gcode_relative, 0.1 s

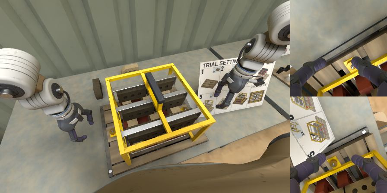R 279 -412 196, 0 8 -100, -87 50 4, 42, tips 0 -30 146, 0 29 147. L 336 133 156, 0 -8 -100, 87 -50 4, 42, tips 0 29 146, 0 -29 147. Base. Camera 87 -25 624, 57 -19 -80, -31 -95 0

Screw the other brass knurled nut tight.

M2
